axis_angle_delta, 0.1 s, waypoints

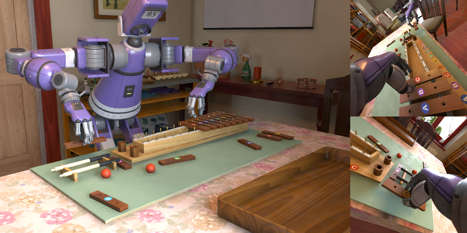R 452 -376 82, 0 0 -100, 100 9 0, 24, tips 15 28 124, 24 67 125, 6 66 125, -10 42 56. L 480 92 125, 0 0 -100, -34 94 0, 38, tips 15 -19 125, 24 -72 125, 6 -72 125, -10 -41 61. Base. Camera 1626 -759 448, -82 53 -23, 54 84 0

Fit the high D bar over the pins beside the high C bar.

right position: 0.5 6.0 1.7; rotation: 0.00 0.00 1.00 13.3; gripper: 0.9; thumb: 0.1 1.2 -0.3; index: -0.1 -0.4 -0.1; middle: 0.0 -0.7 -0.2; ring: 0.0 0.1 -0.1
left position: 1.9 2.3 0.2; rotation: 0.00 0.00 1.00 13.6; gripper: 3.6; thumb: 0.0 -0.2 0.0; index: 0.0 0.0 0.0; middle: 0.0 0.0 0.0; ring: 0.0 0.1 0.4
base: 0.0 0.0 0.0
